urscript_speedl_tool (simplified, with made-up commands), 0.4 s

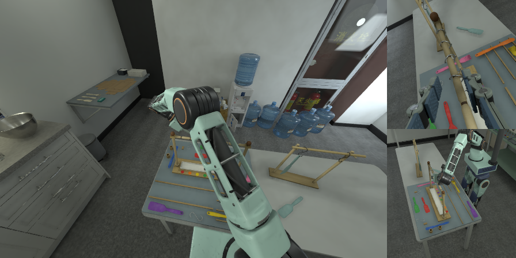R 53 490 490, 81 58 -14, -26 13 -96, 37. Base. Camera 1598, 0 67 74, 100 0 0

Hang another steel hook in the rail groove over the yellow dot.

speedl(in_tool([0.146, -0.123, 0.066, -0.11, -0.42, 0.28]), a=5)
rq_move(192)
set_base([0.000, 0.000, 0.000])
